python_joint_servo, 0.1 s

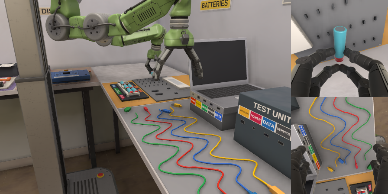R joints 41 -18 97 37 115 154 -95, 392 -470 185, 0 0 -100, -98 19 0, 126, tips 18 -74 147, 18 74 147, -18 74 147, -18 -74 147. L joints -13 -1 60 42 31 -134 41, 531 171 61, -2 33 -94, -95 28 12, 13, tips 18 14 147, 18 -15 146, -18 -5 146, -18 6 146. Torso joints 776. Base. Camera 70 -1122 356, 29 90 -33, 95 -31 -1
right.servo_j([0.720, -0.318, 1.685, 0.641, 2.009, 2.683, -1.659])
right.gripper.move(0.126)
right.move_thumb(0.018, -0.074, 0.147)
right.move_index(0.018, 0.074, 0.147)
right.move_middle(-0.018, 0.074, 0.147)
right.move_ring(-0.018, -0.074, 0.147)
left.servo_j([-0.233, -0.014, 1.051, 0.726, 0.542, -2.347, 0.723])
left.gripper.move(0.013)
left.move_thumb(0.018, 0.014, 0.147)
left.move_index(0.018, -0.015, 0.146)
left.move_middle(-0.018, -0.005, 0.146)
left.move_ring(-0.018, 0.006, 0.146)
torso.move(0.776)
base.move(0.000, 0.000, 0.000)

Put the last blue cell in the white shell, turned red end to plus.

right.servo_j([0.720, -0.318, 1.682, 0.646, 2.006, 2.686, -1.662])
left.servo_j([-0.222, -0.121, 1.098, 0.838, 0.733, -2.451, 0.376])
left.gripper.move(0.000)
left.move_thumb(0.018, -0.001, 0.139)
left.move_index(0.018, 0.007, 0.136)
left.move_middle(-0.018, 0.015, 0.134)
left.move_ring(-0.018, -0.015, 0.134)
